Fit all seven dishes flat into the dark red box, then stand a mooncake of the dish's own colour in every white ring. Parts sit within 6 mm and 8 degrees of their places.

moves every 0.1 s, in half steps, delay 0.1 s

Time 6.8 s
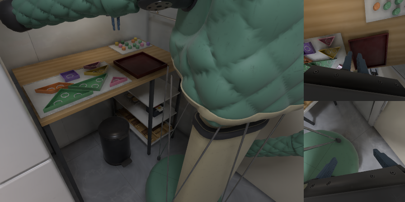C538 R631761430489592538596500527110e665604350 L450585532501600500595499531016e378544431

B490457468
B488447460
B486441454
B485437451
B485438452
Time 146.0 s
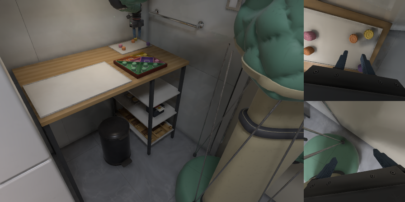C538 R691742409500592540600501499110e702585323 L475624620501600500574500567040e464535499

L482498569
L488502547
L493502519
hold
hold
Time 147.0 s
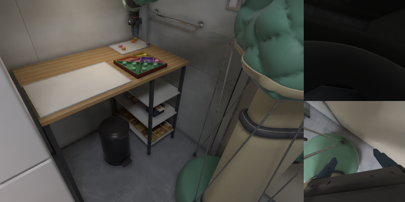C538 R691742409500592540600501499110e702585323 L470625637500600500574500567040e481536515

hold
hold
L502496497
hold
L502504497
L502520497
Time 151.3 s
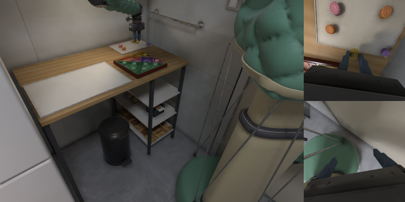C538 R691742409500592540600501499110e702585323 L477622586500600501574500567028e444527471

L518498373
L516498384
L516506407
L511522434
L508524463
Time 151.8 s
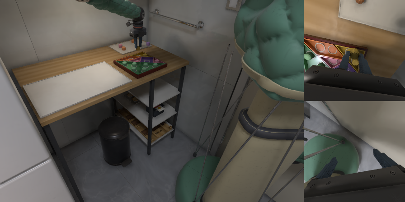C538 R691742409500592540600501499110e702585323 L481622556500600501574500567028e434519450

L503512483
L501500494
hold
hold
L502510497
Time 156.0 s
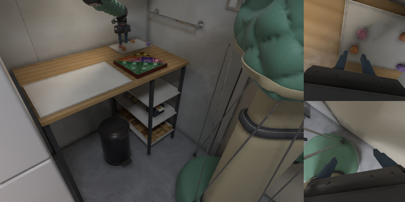C538 R691742409500592540600501499110e702585323 L451625583500600500574500567040e441525466

L501534498
L501526498
L501516498
L503508499
hold
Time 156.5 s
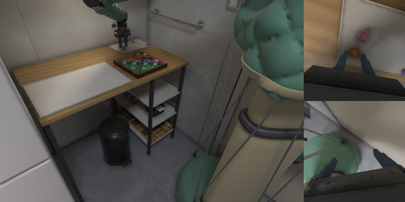C538 R691742409500592540600501499110e702585323 L451633583500600500574500567040e442529467

hold
hold
L501496498501500503491
hold
L502496497500500500500
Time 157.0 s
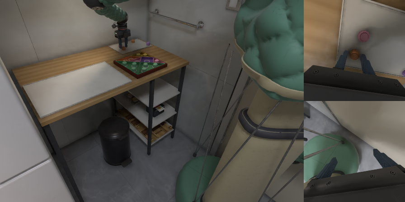C538 R691742409500592540600501499110e702585323 L451633583499600500574500567040e443529467

hold
hold
L503496499
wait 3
L501496498500500500496
hold
L502482497
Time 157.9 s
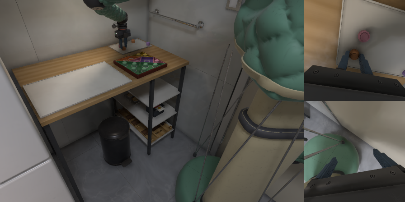C538 R691742409500592540600501499110e702585323 L451633583500600500574500567030e443529467

L502460497
L504444489
L509444470
L510456443e472462453
L516478419
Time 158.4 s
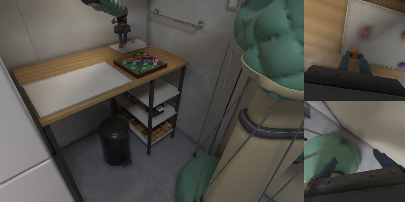C538 R691742409500592540600501499110e702585323 L452623579500600500574500567028e440525463

L518492399
L521498387
L523498383
L522498381500500500500
L522498385
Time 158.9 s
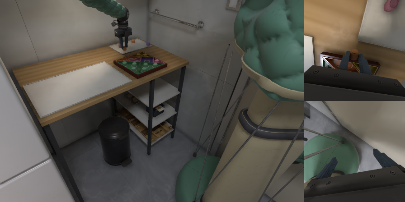C538 R691742409500592540600501499110e703585323 L456622556500600500574500567028e432514444

L519496397
L517504421
L512520444
L508522467
L504512486
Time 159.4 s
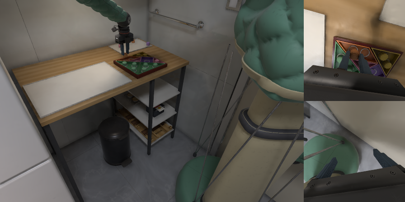C538 R691742409500592540600501499110e703585323 L461625531500600500574500567028e428505429

hold
hold
hold
L502510497
L501524498
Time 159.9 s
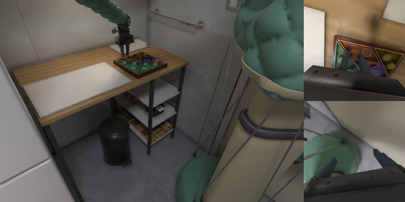C538 R691742409500592540600501499110e703585323 L461626530500600500574500567028e428505429

L501526498
L501518498
L501510498
L503504499
L503500499
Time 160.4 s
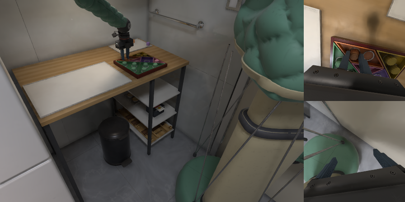C538 R691742409500592540600501499110e703585323 L461632530500600500574500567028e429508431

hold
hold
L501496498500500500512
hold
hold
hold
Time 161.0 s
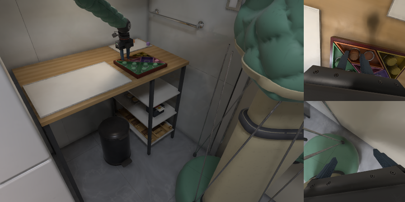C538 R691742409500592540600501499110e703585323 L461632530500600500574500567040e429508431

hold
hold
L503484499
L503462499
L502452515
L505460543
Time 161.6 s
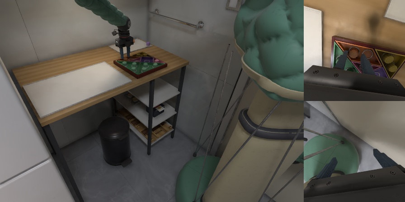C538 R691742409500592540600501499110e703585323 L461628531500600500574500567040e428507430

L509476575e509526547
L508488603e516540570
L510494624e525556587
L510500632e532558598
L510498636
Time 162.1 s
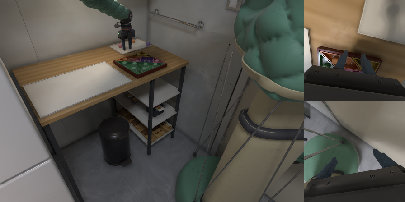C538 R691742409500592540600501499110e703585323 L462624555500600500574500567040e431514443

L511494637
L513494638
L511496634
L511496637e569540618
L511496634e575530620
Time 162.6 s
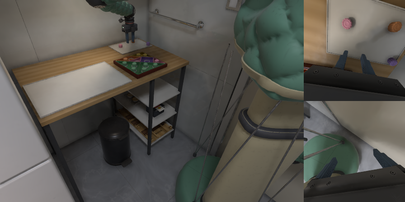C538 R691742409500592540600501499110e703585323 L464624592500600499574500567040e444528471

L509494629e582524616
L507496616e584520606
L507498593
L505502561
L503502534
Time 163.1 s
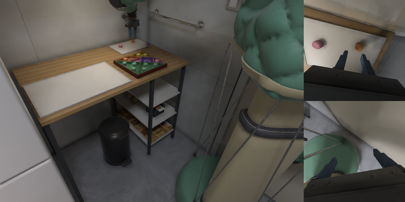C538 R691742409500592540600501499110e702585323 L466625622500600499574500567040e463534499

L499498513
hold
hold
hold
L504514498
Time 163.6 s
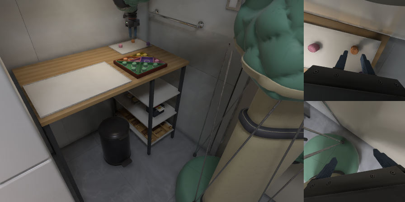C538 R691742409500592540600501499110e702585323 L466625625500600500574500567040e468535503

L504528498
L502532497
L499524497
L502516497
L504508498
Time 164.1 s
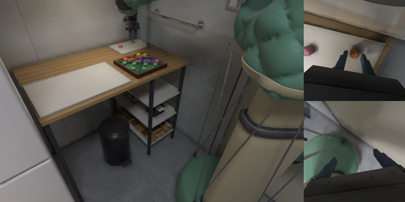C538 R691742409500592540600501499110e702585323 L466632625500600500574500567040e470538504

hold
hold
hold
hold
L501496498500500500491
hold
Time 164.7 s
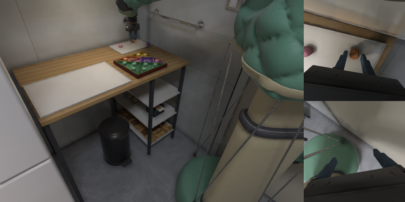C538 R691742409500592540600501499110e702585323 L466633625500600500574500567040e471539505

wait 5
L502496497500500500496
hold
L502492497
L503472499
L503450495
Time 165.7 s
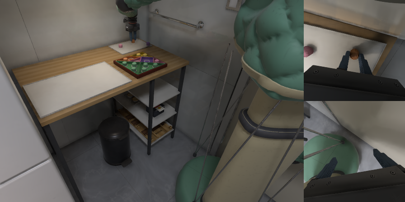C538 R691742409500592540600501499110e702585323 L466633625500600500574500567028e471539505

L503442476502504501500
L503450453500510500500e451472457
L502468422500518500500
L505484398500524500500
L506496380498528499500
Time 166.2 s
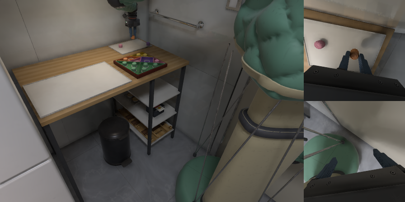C538 R691742409500592540600501499110e702584323 L466622616499600500579500562027e459532494

L507496371498530499500e431474401
L507498367498530499500e435468398
L507496367501530498500e441466400
L508498365499530497500e448464399
L507496364498532499500e453458402
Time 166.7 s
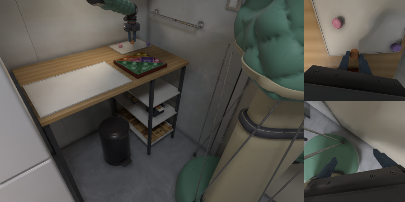C538 R691742409500592540600501499110e702585323 L468622584499600501592500540027e441525468

L507498367498532499500
L506498366498532499500
L506498378498528499500
L506500396500524500500
L506512427500518500500
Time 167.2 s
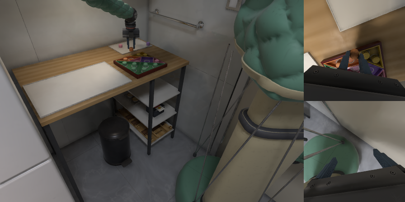C538 R691742409500592540600501499110e703585323 L469622550500600500599500514027e431513443

L504522451498512499500
L502518473
hold
hold
hold
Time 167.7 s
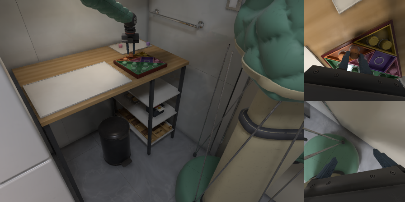C538 R691742409500592540600501499110e703585323 L470626538500600500600500504027e430510436

L504512498
L504524498
L501526498
L501518498
L502510497
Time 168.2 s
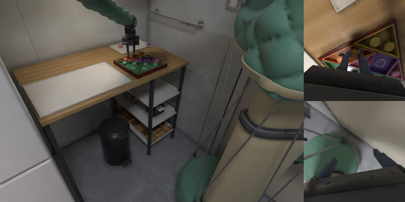C538 R691742409500592540600501499110e703585323 L470630538500600500600500504027e430512438

L501504498502500501500
L501500498
hold
hold
hold
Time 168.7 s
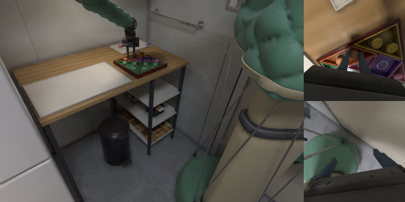C538 R691742409500592540600501499110e703585323 L470632538500600500600500504027e430513438

L503498499500500500513
hold
hold
hold
L501482498
L500460500
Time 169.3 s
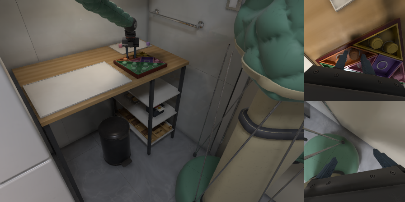C538 R691742409500592540600501499110e703585323 L470632538500600500600500504040e430513438

L494450515
L485460537
L473476565e509514536
L463490590e516526556
L454496608e521530571
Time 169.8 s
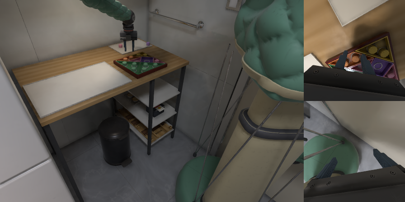C538 R691742409500592540600501499110e703585323 L465624549500600500600500504040e431512440

L449498616e527540579
L448494623e533542585
L448494623e540544589
L451494613e542534590
L455496599e543530584
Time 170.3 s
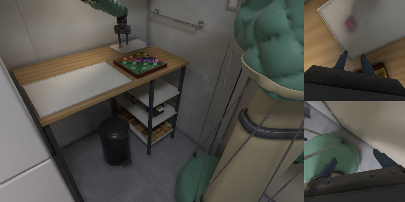C538 R691742409500592540600501499110e703585323 L451624580501600500600499504040e438522461

L463496581
L476500556
L486502531
L495500509
L500496500
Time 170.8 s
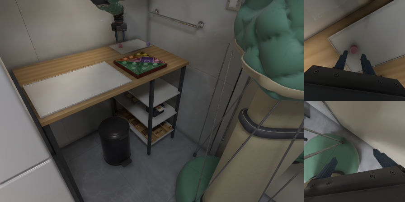C538 R691742409500592540600501499110e702585323 L444625596500600500600500504040e446528477

hold
hold
L503514499
L500530500
L501534498
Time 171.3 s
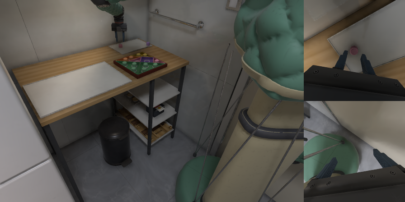C538 R691742409500592540600501499110e702585323 L444627596500600500600500504040e447528477

L499526497
L501516498
L501506498
L504500498
hold
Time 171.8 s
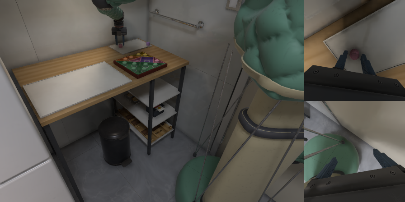C538 R691742409500592540600501499110e702585323 L443633596500600500600500504040e449532479

hold
hold
L501496498500500500490
hold
hold
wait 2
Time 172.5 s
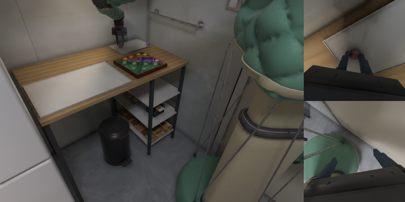C538 R691742409500592540600501499110e702585323 L443633596500600500600500504030e449532479

hold
L503496499500500500496
hold
L501484498
L502462497
L508444486
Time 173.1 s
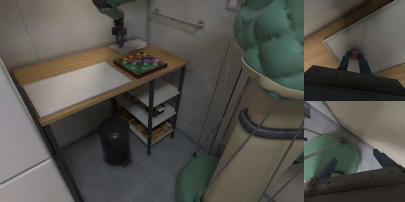C538 R691742409500592540600501499110e702585323 L444633596500600500600500504027e449531479

L518442469
L529456443e466468452
L545476417e462468435
L557492397e461470425
L564498385
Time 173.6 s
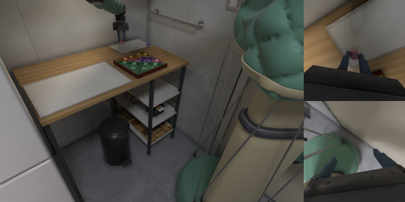C538 R691742409500592540600501499110e702585323 L449622586500600500600500504027e441524467

L566498378
L568498375
L569498373
L569498376
L565498383
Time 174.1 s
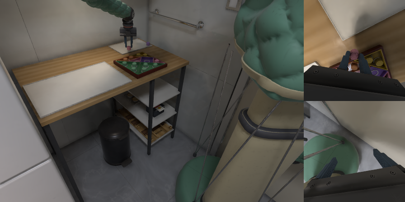C538 R691742409500592540600501499110e703585323 L464622558500600501600500504027e432515446

L559500393
L547506417
L533520441
L522522464
L511512486
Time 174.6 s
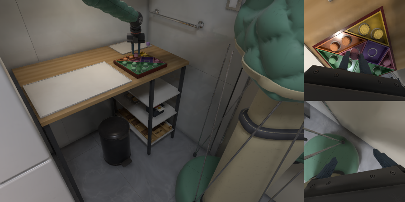C538 R691742409500592540600501499110e703585323 L479624531500600500600500504027e429509434

hold
L501498498
hold
L501504498
L501518498
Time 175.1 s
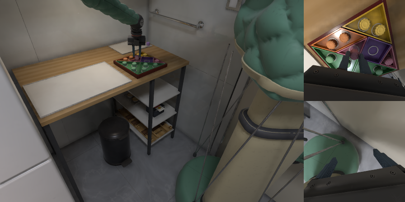C538 R691742409500592540600501499110e703585323 L480626529500600500600500504027e429509433

L501526498
L501520498
L501512498
L503508499
L503504499
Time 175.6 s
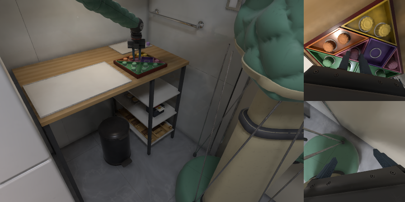C538 R691742409500592540600501499110e703585323 L480631529500600500600500504027e430511435

hold
hold
L501496498500500500513
hold
hold
hold
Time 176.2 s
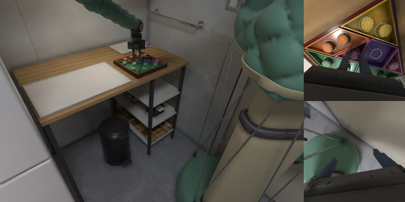C538 R691742409500592540600501499110e703585323 L480632529500600500600500504031e430512435

hold
hold
L503484499
L503462499
L505454515
L511462537e502496520
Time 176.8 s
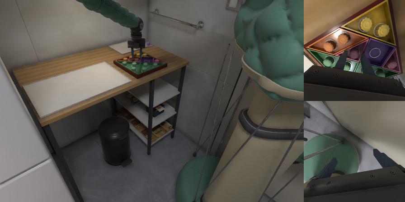C538 R691742409500592540600501499110e703585323 L480629530500600500600500504040e429510434

L518476567
L522486592
L525496606
L528498617
L529498620
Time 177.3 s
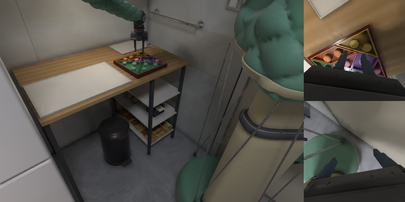C538 R691742409500592540600501499110e703585323 L484624548501600500600500504040e433516447

L529496622
L529494620e546536595
L529494620
L529494622
L529498620
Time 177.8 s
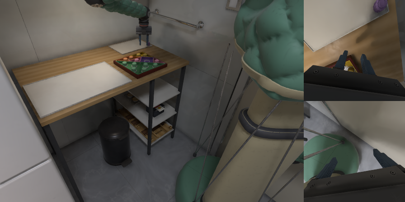C538 R691742409500592540600501499110e702585323 L491624580501600499600499504040e444528471

L527496611
L524496600e562518584
L519498581
L513500557
L508502530
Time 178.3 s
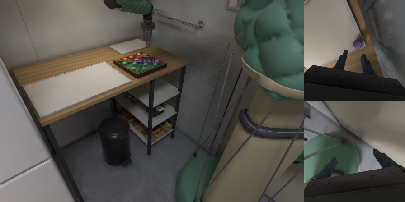C538 R691742409500592540600501499110e702585323 L497624609501600499600499504040e459534494

hold
hold
hold
hold
L503514499
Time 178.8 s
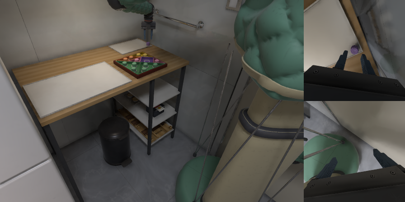C538 R691742409500592540600501499110e702585323 L498625613500600500600500504040e462535497

L503530499
L504534498
L502524497
L502516497
L501508498502500501500
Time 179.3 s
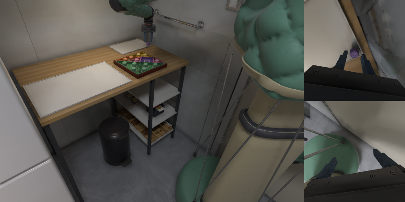C538 R691742409500592540600501499110e702585323 L498632613500600500600500504040e464538497

L503502499
L504498498
hold
hold
L501496498500500500490
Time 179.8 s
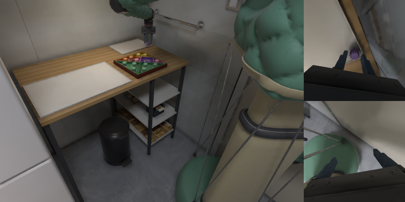C538 R691742409500592540600501499110e702585323 L498633613500600500600500504040e465539497

hold
hold
hold
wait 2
L503496499500500500496
hold
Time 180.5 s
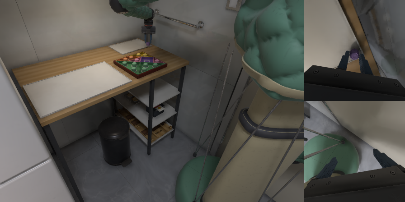C538 R691742409500592540600501499110e702585323 L498633613500600500600500504030e465539497

L501482498
L502460497
L502446485
L501446463e468472476
L499458432e454472456
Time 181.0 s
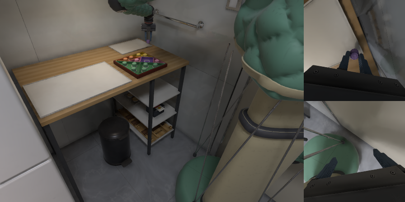C538 R691742409500592540600501499110e702585323 L498627612500600500600500504027e462537496

L500476402e444478434
L498494378e440482417
L498500363e439478408
L499498353e440474401
L502498357e445466404
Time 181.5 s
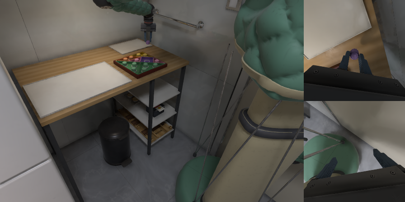C538 R691742409500592540600501499110e702585323 L497622586500600501600500504027e447529477

L501498354
L499498353
L500498363
L500498374
L501506401
